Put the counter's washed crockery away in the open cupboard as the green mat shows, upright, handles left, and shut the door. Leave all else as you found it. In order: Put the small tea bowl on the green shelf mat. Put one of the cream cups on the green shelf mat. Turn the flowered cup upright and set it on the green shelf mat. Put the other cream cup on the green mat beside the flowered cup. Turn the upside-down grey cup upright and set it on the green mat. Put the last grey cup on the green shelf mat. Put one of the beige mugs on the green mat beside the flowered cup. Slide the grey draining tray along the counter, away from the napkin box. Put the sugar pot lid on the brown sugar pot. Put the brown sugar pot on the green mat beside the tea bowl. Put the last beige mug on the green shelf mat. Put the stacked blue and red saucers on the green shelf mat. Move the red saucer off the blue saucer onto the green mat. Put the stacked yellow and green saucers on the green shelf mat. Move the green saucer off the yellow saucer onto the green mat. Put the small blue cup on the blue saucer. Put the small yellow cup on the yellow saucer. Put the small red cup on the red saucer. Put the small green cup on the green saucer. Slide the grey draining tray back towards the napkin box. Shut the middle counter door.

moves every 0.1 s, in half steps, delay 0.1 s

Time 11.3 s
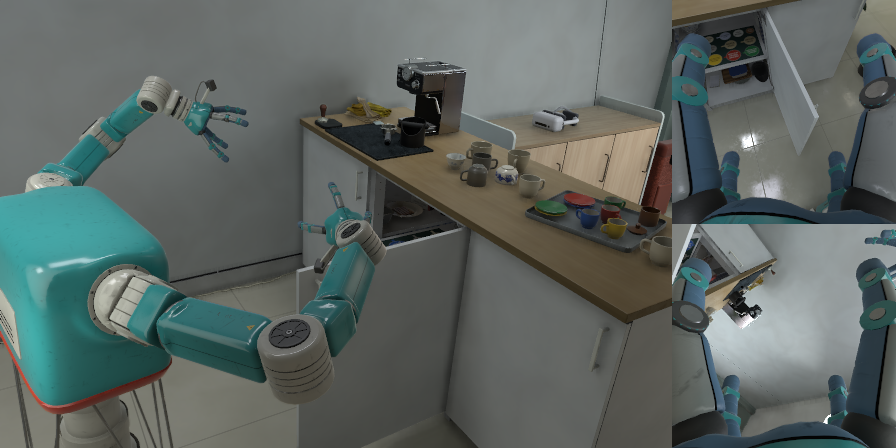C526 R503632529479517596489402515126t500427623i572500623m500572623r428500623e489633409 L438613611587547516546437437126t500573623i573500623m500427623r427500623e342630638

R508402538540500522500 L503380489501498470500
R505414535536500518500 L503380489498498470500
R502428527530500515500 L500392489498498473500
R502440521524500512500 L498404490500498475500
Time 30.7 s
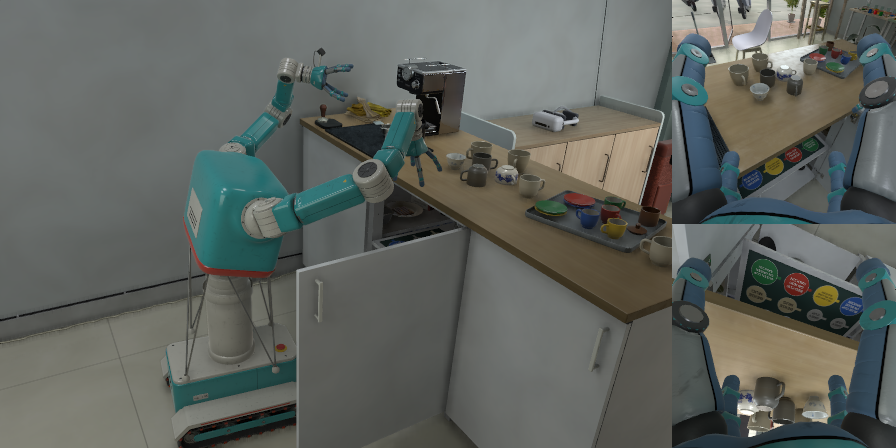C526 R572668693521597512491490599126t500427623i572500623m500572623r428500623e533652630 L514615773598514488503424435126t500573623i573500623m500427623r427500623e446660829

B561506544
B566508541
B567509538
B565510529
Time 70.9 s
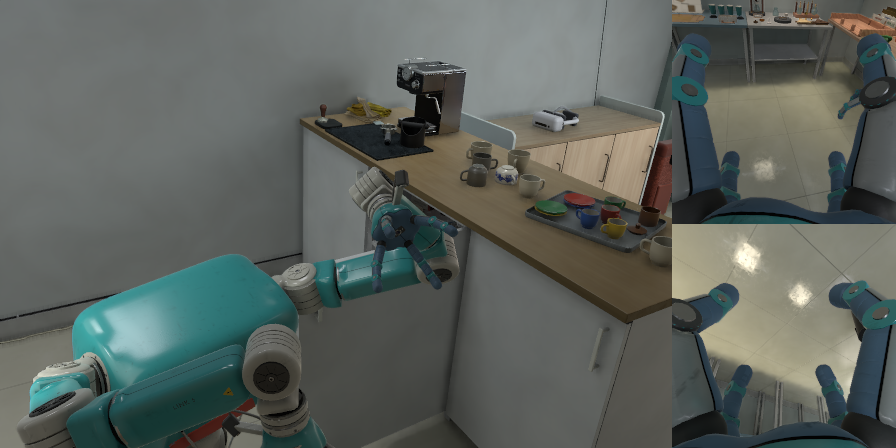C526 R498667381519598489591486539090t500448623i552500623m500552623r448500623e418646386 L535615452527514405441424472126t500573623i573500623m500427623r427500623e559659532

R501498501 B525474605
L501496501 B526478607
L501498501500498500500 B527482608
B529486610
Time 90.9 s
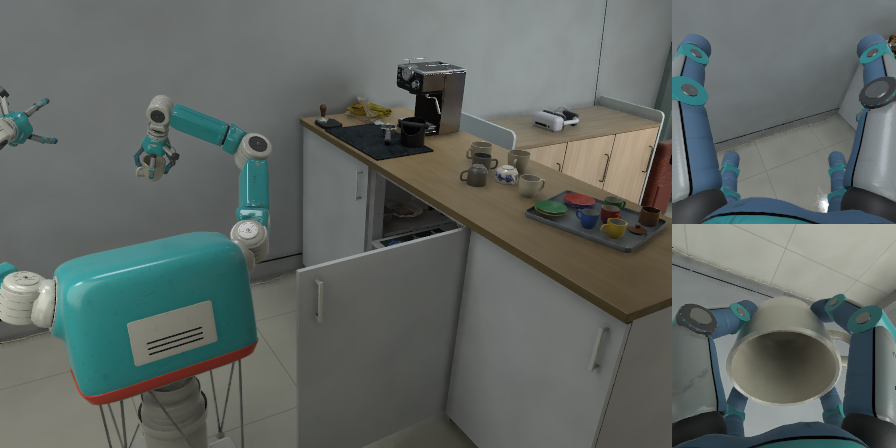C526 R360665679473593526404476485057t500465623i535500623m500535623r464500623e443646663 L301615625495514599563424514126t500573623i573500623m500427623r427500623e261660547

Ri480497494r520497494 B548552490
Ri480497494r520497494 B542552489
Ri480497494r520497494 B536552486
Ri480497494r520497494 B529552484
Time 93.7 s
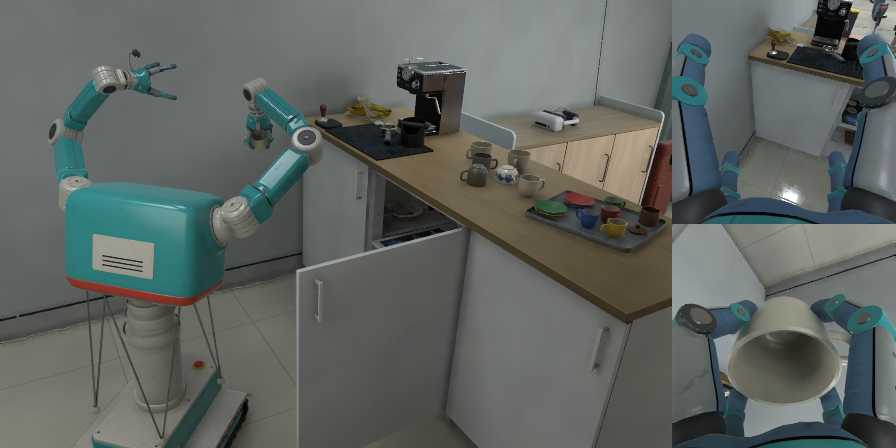C526 R442665751502593538426476563057t500465623i535500623m500535623r464500623e482646684 L362615760571514569552424461126t500573623i573500623m500427623r427500623e272660736

Ri480496494r520496494 B542487442
Rt500515496i480496494r520496494 B539484461
R494498503i480496494r520496494 L496498501 B535483470
Ri480496494r520496494 B530481477
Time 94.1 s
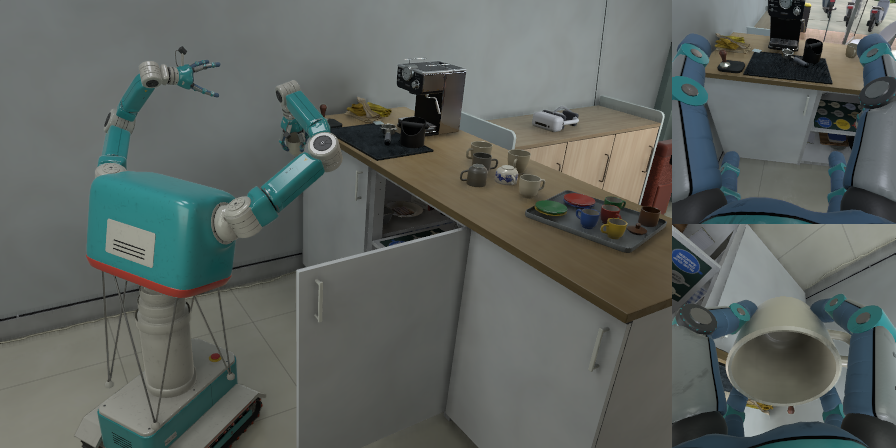C526 R472665747510593536442476578057t500465623i535500623m500535623r464500623e496646670 L396615775585514550542424450126t500573623i573500623m500427623r427500623e306659773

Ri480496494r520496494 B525480484
R499496499i480496494r520496494 B520478490
Ri480496494r520496494 L496496496 B515477497
R497496497i480496494r520496494 B510476506
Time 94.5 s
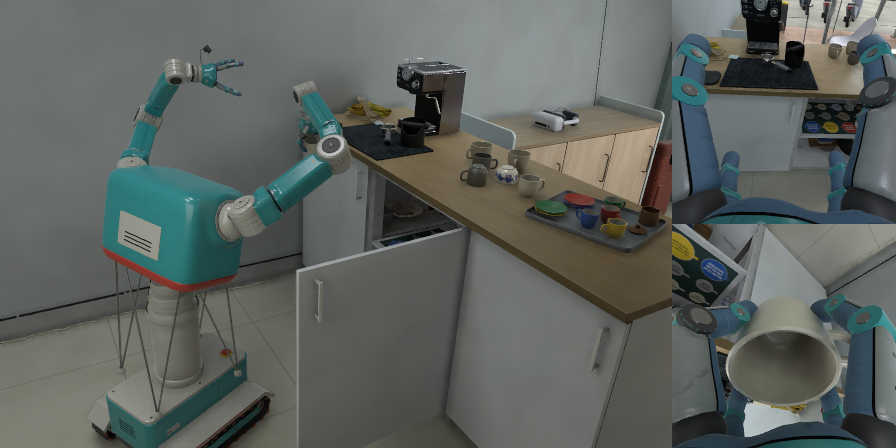C526 R487665746514593535452476584057t500465623i535500623m500535623r464500623e503646666 L415615781590514540536424446126t500573623i573500623m500427623r427500623e327659791

Ri480496494m500482495r520496494 B505475514
R496496499i480496494r520496494
Ri480496494r520496495 L496496499
Ri480496494r520496495
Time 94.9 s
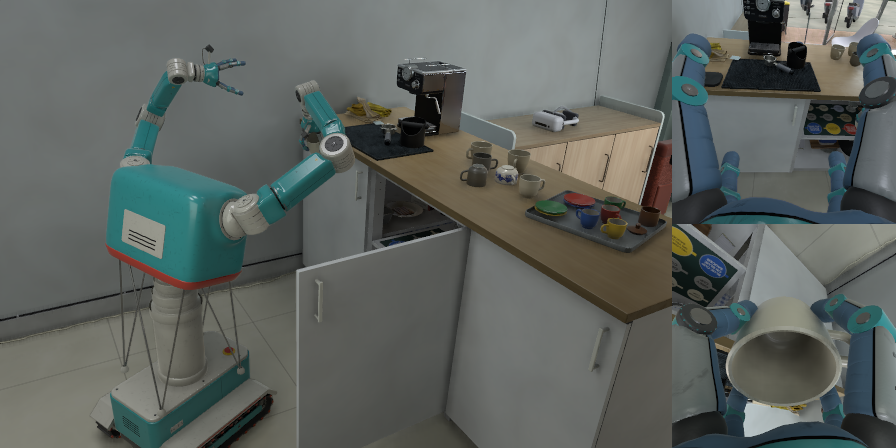C526 R486665750514593535450476583057t500465623i535500623m500535623r464500623e505646669 L413615783590514542537424447126t500573623i573500623m500427623r427500623e328659794

Ri480496494r520496494
Ri480496494r520496494
Ri480496494r520496494
Ri480496494r520496494
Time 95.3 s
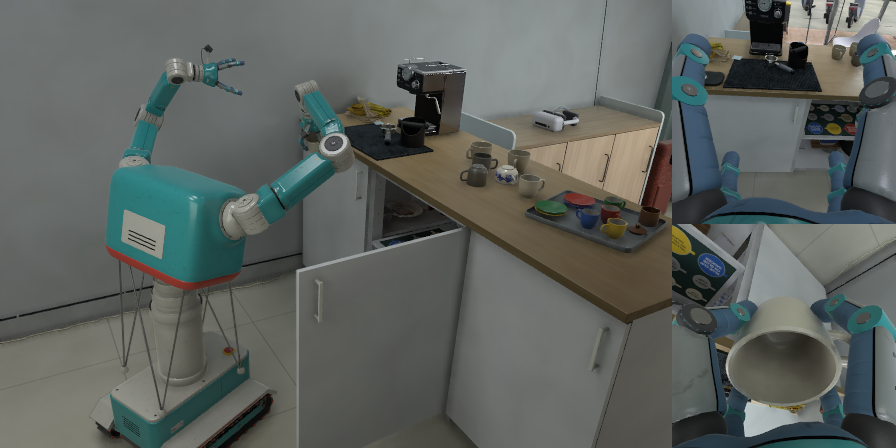C526 R486665750514593535450476583057t500465623i535500623m500535623r464500623e505646670 L413615783590514542537424447126t500573623i573500623m500427623r427500623e327660793

Ri480496494r520496494
Ri480496494r520496494
Ri480496494r520496494 B500500500
R499498499i480496494r520496494
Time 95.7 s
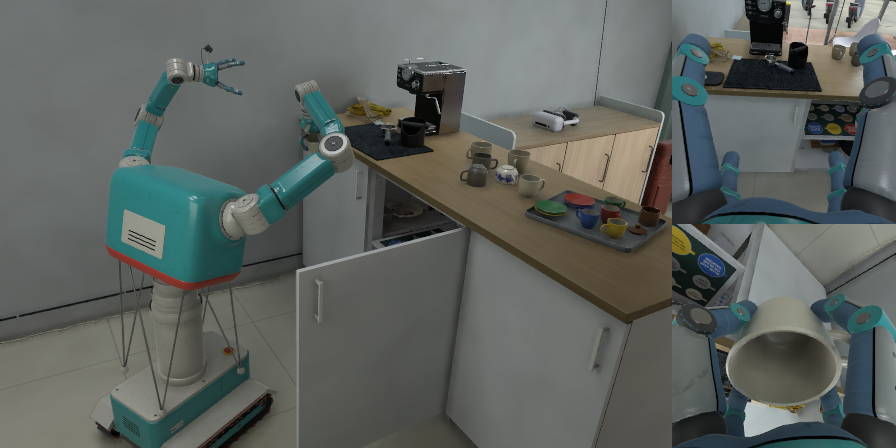C526 R486665750514593535450476583057t500465623i535500623m500535623r464500623e505646670 L413615783590514542537424446126t500573623i573500623m500427623r427500623e327660793

R500502503i480496494r520496494
R499508501i480496494r520496494
R497518509503498500500i480496494r520496494e509522508
R500530517501496501500i480496494r520496494e512532514
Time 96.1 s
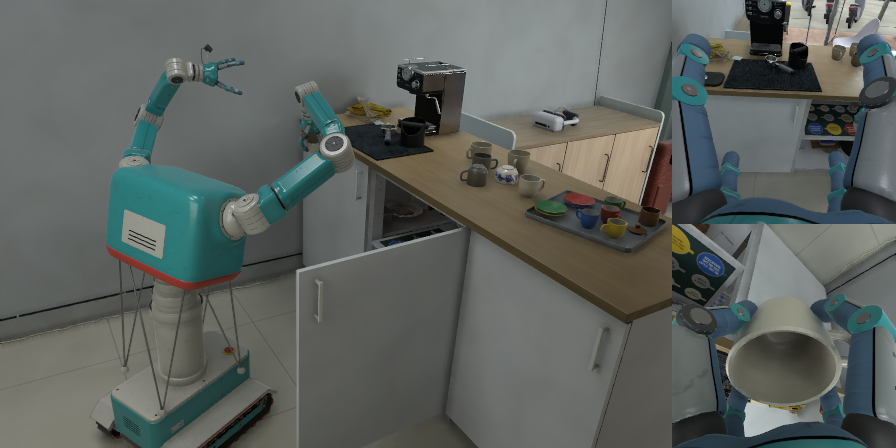C526 R487667751514593535450476583057t500465623i535500623m500535623r464500623e505647671 L413614783590514542537424446126t500573623i573500623m500427623r427500623e327659793

R500538520501494501500i480496494r520496494e512538517
R496544521504494501500i480496494r520496494e513544518 L499496496
R495554526504494501500i480496494r520496494e513556524
R495560528504492501500i480496494r520496494e513564524
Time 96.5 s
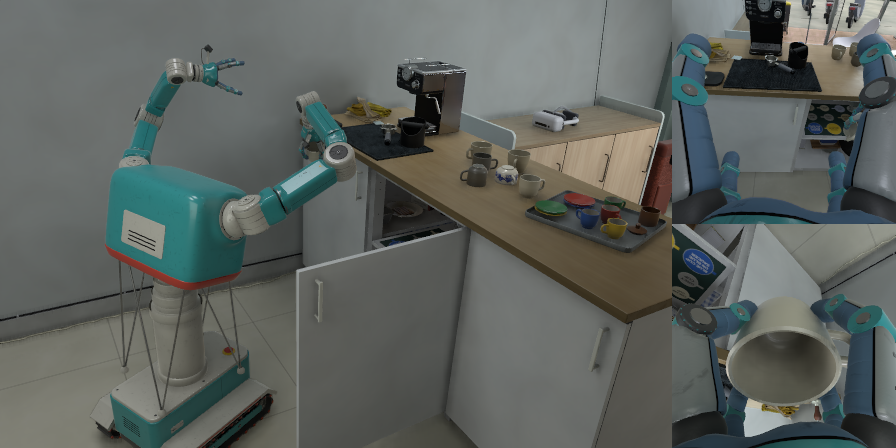C526 R486676755511592538447473580057t500465623i535500623m500535623r464500623e507655674 L413615783590514542537424447126t500573623i573500623m500427623r427500623e327660793

R493570530503492503500i480496494r520496494e513572527
R493576530504492504500i480496494r520496494e509580525
R492580528506494503500i480496494r520496494e506596525
R491586527506496503500i480496494r520496494e502604521
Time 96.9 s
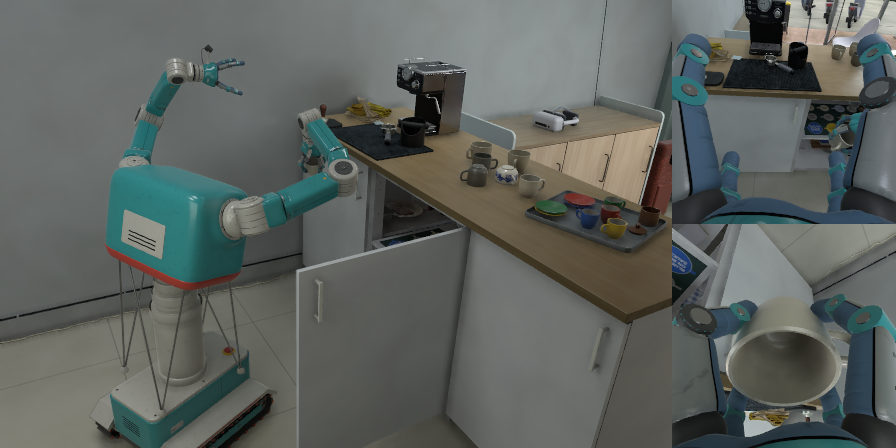C526 R485694763506591541442469576057t500465623i535500623m500535623r464500623e510675681 L413615783590514542537424447126t500573623i573500623m500427623r427500623e327659793

R491592524507496504500i480496494r520496494e496610518
R493594519507500504500i480496494r520496494e490614513
R497596514507504504500i480496494r520496494e483622506
R502594507509508503500i480496494r520496494e476626496
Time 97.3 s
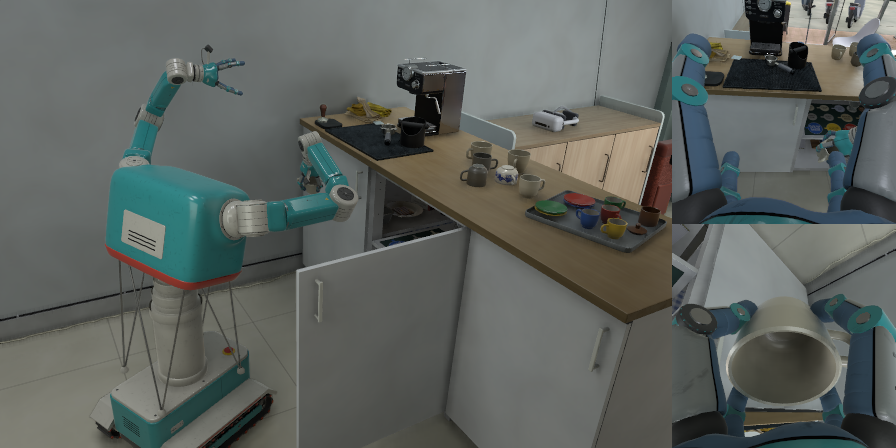C526 R484713767504589545443465574057t500465623i535500623m500535623r464500623e509693683 L414615783590514542537424447126t500573623i573500623m500427623r427500623e327660793

R510592496509514503500i480496494r520496494e470624485
R518590487507520504500i480496494r520496494e466620475
R528586480507524504500i480496494r520496494e463614467
R535580470507528501500i480496494r520496494e460606458
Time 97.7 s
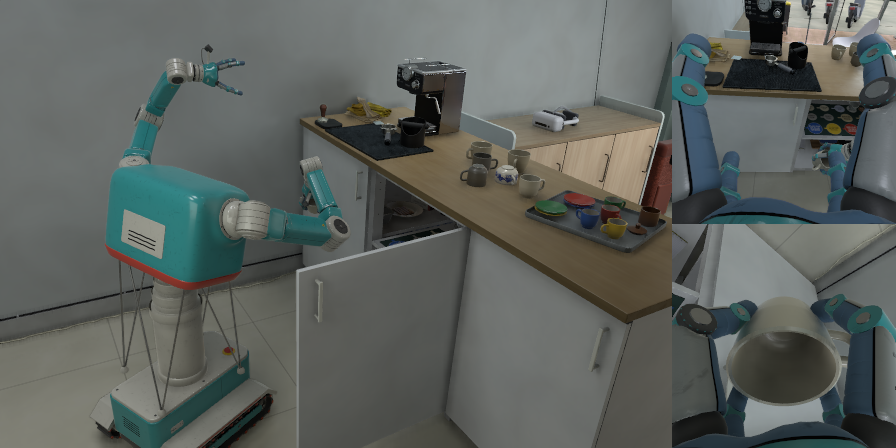C526 R487733766506587549453459578057t500465623i535500623m500535623r464500623e503720681 L414615783590514542537424447126t500573623i573500623m500427623r427500623e327659793

R542576460507530501500i480496494r520496494e458598451
R543570453507532501500i480496494r520496494e458586446 L497496497
R543568450507530501500i480496494r520496494e457576444
R540562447506528500500i480496494r520496494e457566444
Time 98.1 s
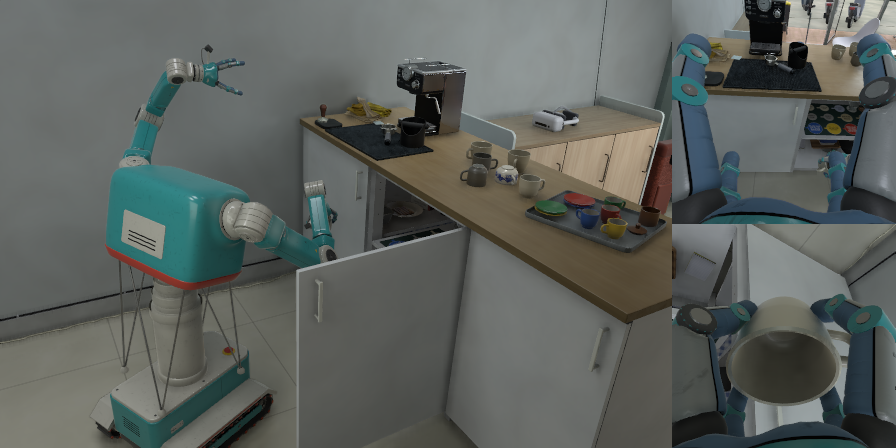C526 R496750758516584551472454584057t500465623i535500623m500535623r464500623e494741670 L413615783590514542537424447126t500573623i573500623m500427623r427500623e327660793

R539556446503528500500i480496494r520496494e457558447
R536548446503526500500i480496494r520496494e460548450
R530542449504522499500i480496494r520496494e462540453
R526534453504518499500i480496494r520496494e465534458
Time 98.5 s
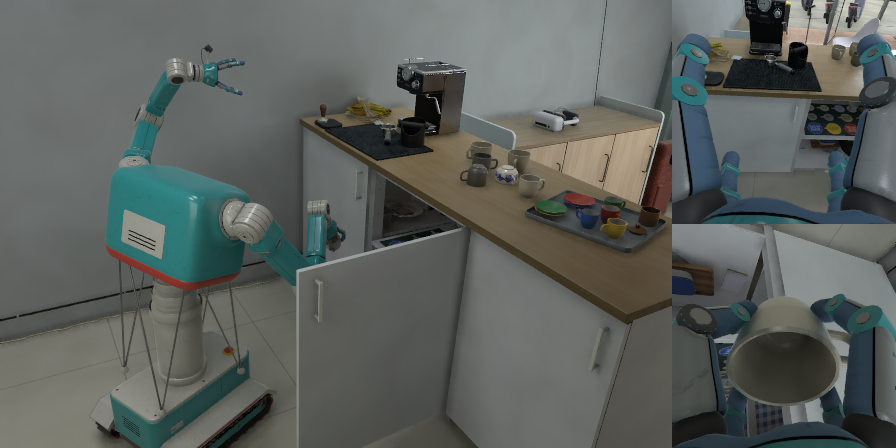C526 R505762746526583550489451587057t500465623i535500623m500535623r464500623e485754659 L413615783590514542537424447126t500573623i573500623m500427623r427500623e327659793

R521526461503516500500i480496494r520496494e471526467
R514520469500512500500i480496494r520496494e477518475
R509514476500508500500i480496494r520496494e484512482
R505506486501506499500i480496494r520496494
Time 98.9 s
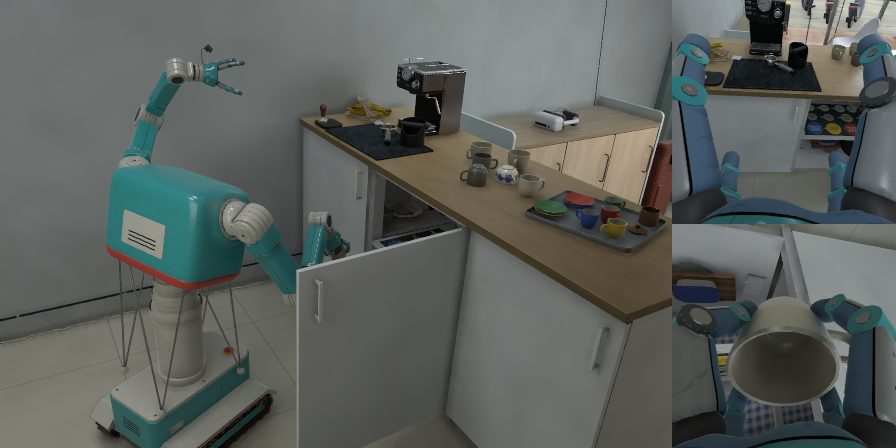C526 R509769738531582548498450587057t500465623i535500623m500535623r464500623e479760651 L413615783590514542537424446126t500573623i573500623m500427623r427500623e327659793

R503500494i480496494r520496494
R499496499500500500500i480496494r520496494
Ri480496494r520496494
Ri480496494r520496494
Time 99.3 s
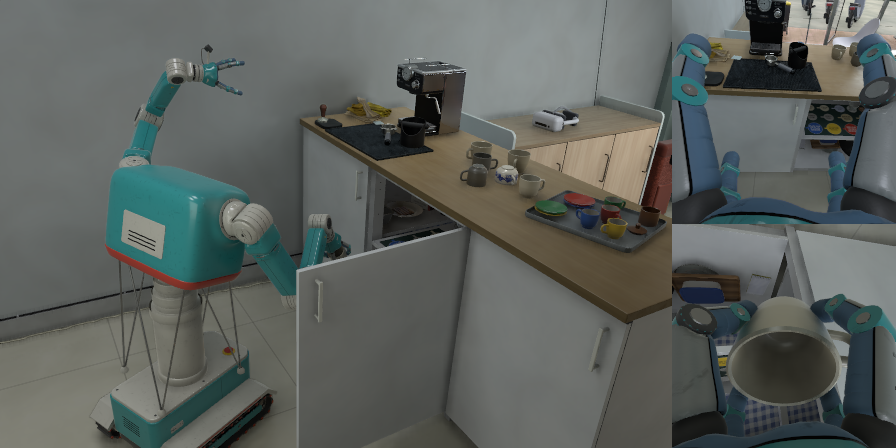C526 R509770737532582547500450587057t500465623i535500623m500535623r464500623e477761650 L413615783590514542537424447126t500573623i573500623m500427623r427500623e327660793

Ri480496494r520496494
Ri480496494r520496494
R500496500i480496494r520496494
Ri480496494r520496494
R500496500i480496494r520496494
Ri480496494r520496494
Ri480496494r520496494
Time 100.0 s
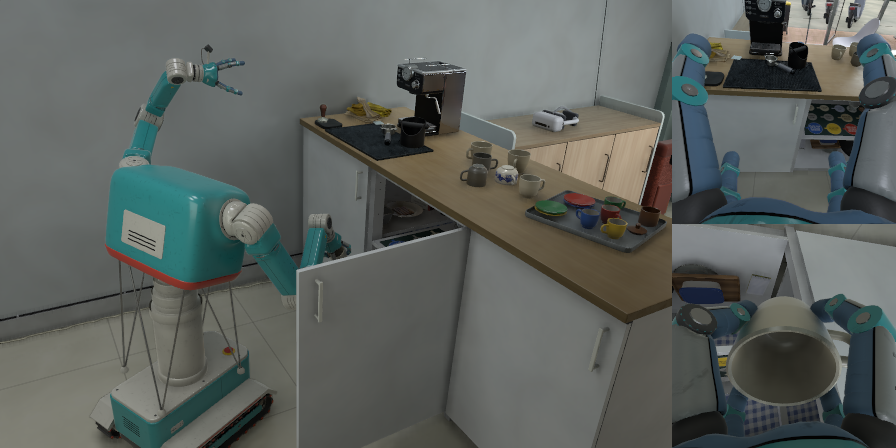C526 R510769737532582547500450587057t500465623i535500623m500535623r464500623e478760650 L413615783590514542537424447126t500573623i573500623m500427623r427500623e327660793

Ri480496494r520496494
Ri480496494r520496494 B501500500
Ri480496494r520496494 B506500499
Ri480496494r520496494 B514500497
